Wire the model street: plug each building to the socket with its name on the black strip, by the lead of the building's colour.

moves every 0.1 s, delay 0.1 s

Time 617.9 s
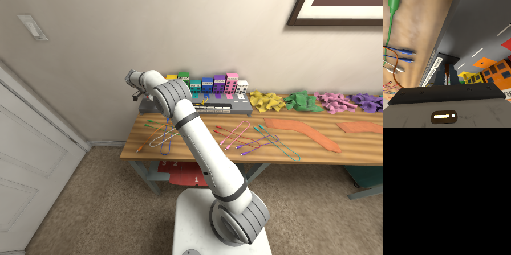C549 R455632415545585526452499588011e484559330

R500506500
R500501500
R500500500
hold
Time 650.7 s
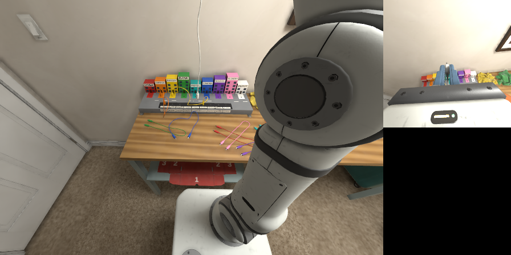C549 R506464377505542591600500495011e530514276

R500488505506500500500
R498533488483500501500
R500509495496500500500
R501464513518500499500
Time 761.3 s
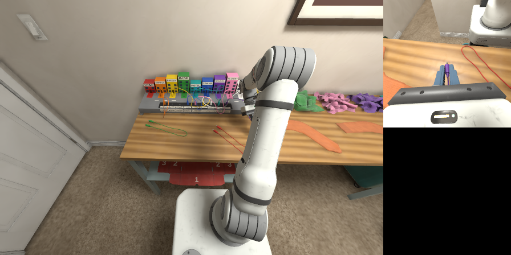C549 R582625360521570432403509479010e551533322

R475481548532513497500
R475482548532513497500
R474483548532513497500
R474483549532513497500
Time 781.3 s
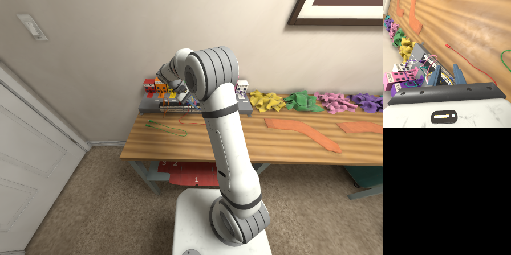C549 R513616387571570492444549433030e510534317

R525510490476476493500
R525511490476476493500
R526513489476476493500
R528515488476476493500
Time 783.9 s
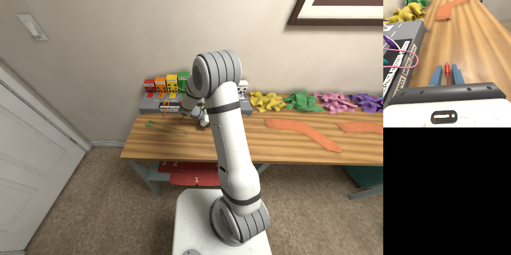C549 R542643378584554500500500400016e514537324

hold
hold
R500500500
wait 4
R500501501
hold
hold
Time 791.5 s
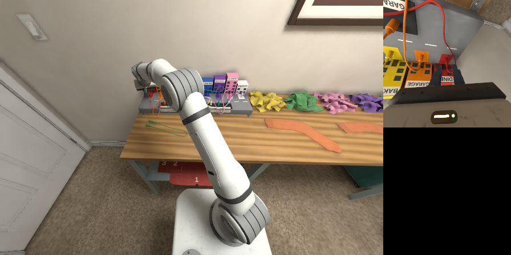C549 R430617427477583551405491471026e496543323

R508487474481518525500
R507493476480518524500
R507497477479518523500
R507499477479518523500
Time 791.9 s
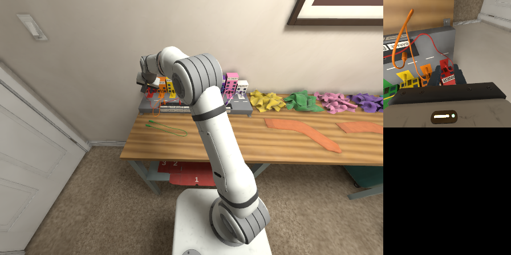C549 R433612416459584537411455503031e505536318

R507499476478519523500
R507501477478519522500
R507502477478519521500
R507502477478520520500
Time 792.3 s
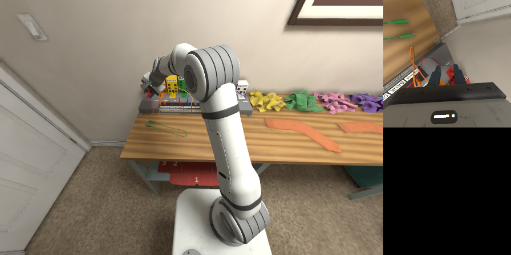C549 R436612406442577525435437542031e511531314

R507503477478520520500
R506505477478521519500
R506507478477521518500
R506508478477521518500
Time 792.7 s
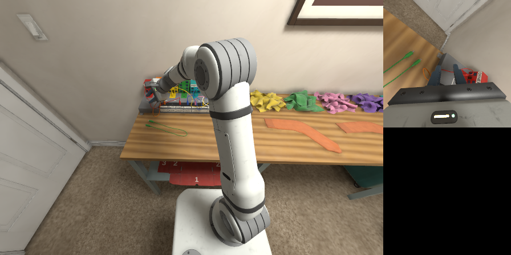C549 R439613397429566523471443576031e516528310

R506510480477522518500
R505514482477522517500
R504518484477522515500
R503524486478522513500
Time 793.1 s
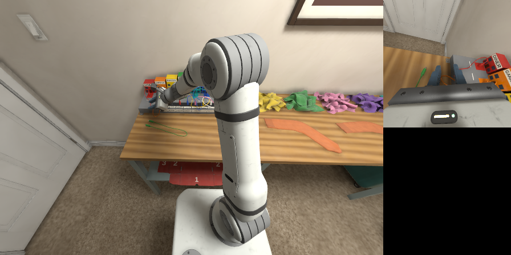C549 R441618389421555526510469595031e517526308

R502532486479520511500
R499534490483514507500
R496530496490506502500
R496520499495501499500
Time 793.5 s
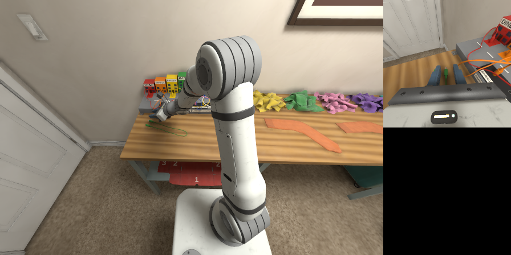C549 R442631384421553532536498593031e514529312

R498509500
R500501500500500500500
R500499500
hold
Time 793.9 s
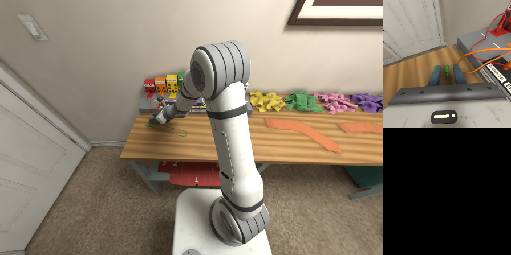C549 R441635384422554530536500593031e513530314

hold
R498505501
R495511502
R492516503499501500500
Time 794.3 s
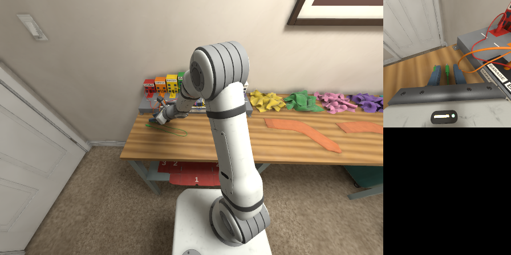C549 R440638384422554530536500593031e512532315

R492516503
R493514502
R495510501
R497505500
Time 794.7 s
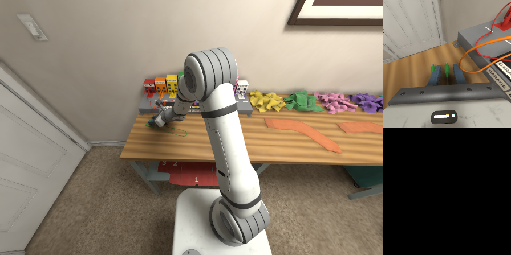C549 R437643385422554531537501593031e508535319

hold
R499501500500500499470
hold
hold
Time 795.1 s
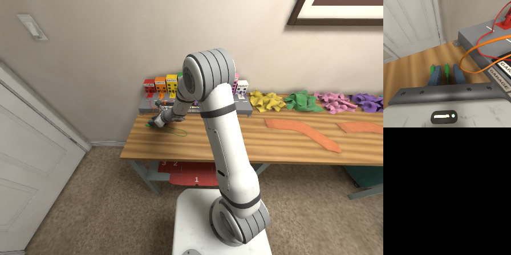C549 R437643385422555531537500593026e508535319

hold
hold
hold
hold
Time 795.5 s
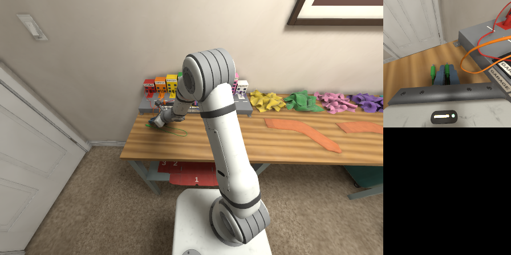C549 R437643385422555531537500593011e508535319

hold
R500490500502500501500
R501479501504499502500
R507468505505495502500
R512466510505489501500
R515471512504483498500
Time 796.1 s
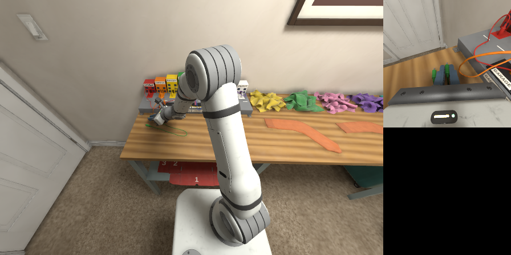C549 R439633387420552530532496595011e513531316

R515480511503479495500
R515486511503478490500
R515488511503478486500
R515488511504478482500
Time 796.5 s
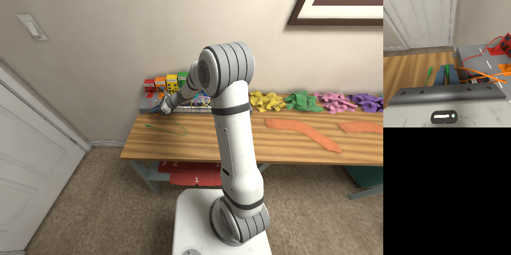C549 R445625391419558508503490599011e517532319

R515488512505479479500
R515489512507481475500
R515489511508483472500
R515489511509486470500
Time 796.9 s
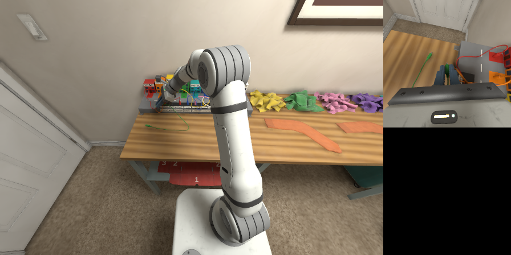C549 R450620396441580493470487595011e515535321

R515490512509489469500
R514491511510492469500
R513491511511494468500
R513490510512496468500
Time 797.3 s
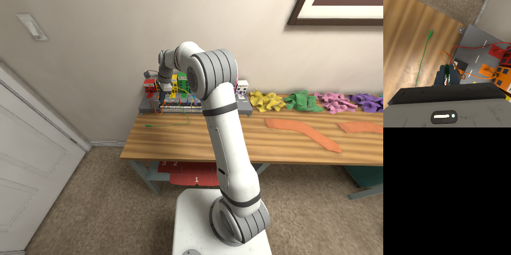C549 R456616401481598498452492587011e507537321

R512491511513498469500
R512492511514500469500
R513491512515501470500
R515493514514502474500
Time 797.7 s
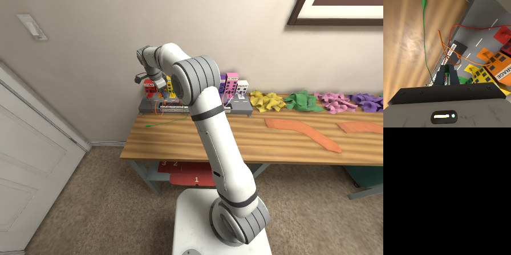C549 R462612406525595516448499586011e497541320

R517495517512503480500
R513504517507503488500
R506511514
R502510508500501499500
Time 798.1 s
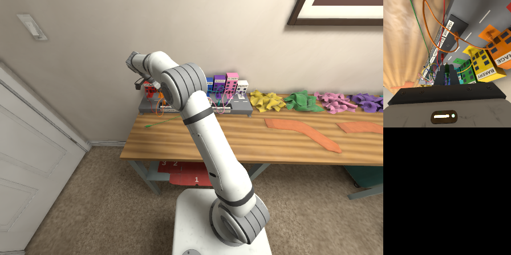C549 R468612413548583527451500587011e493546323

hold
R500500499
hold
hold
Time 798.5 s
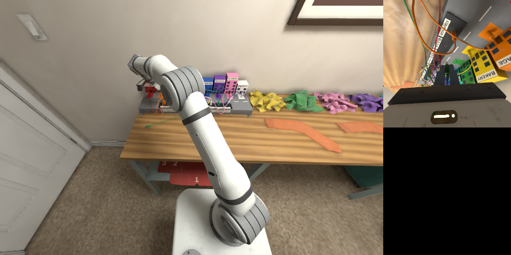C549 R468613414548583527452500588011e493547324

hold
hold
hold
R500509500
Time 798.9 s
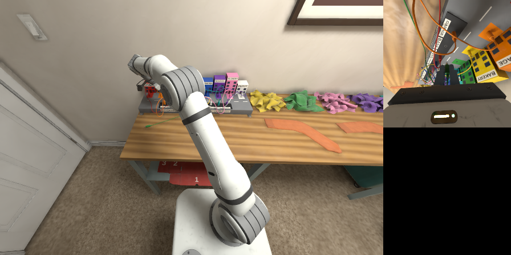C549 R468613414548583527452500588011e493547324

R500518500500500499500
R500526500
R500528499
R500525499
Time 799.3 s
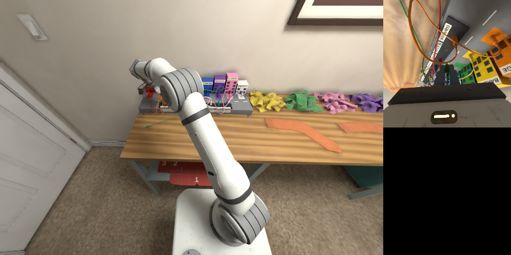C549 R468623414549583527452500588011e492549326

R500520500
R500513500
R500508500
R500507500
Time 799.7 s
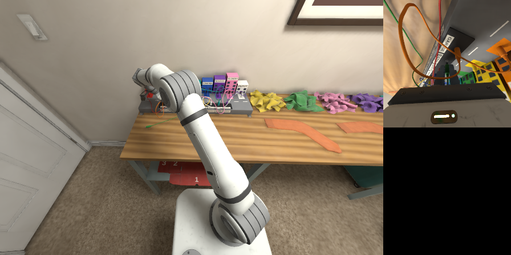C549 R468629414549583527452500588011e491551327

R500509500
R500511500
R500513500
R500514500
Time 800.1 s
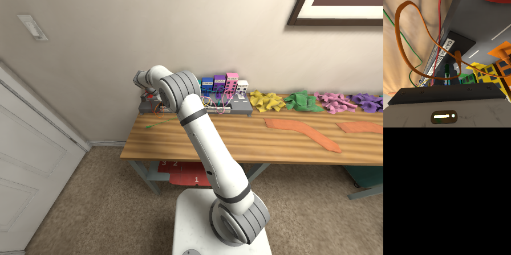C549 R467631414549583528452500588011e490552328

R500514500498500500500
hold
R500512500
R500506500
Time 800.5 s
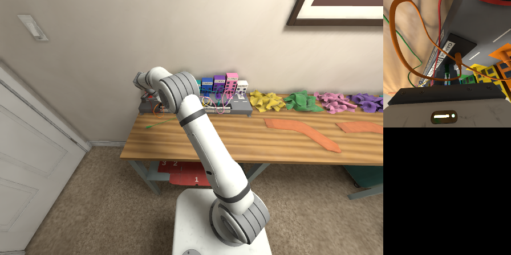C549 R467632414550582528452500588011e490552328

R500501500
R500500500
hold
hold
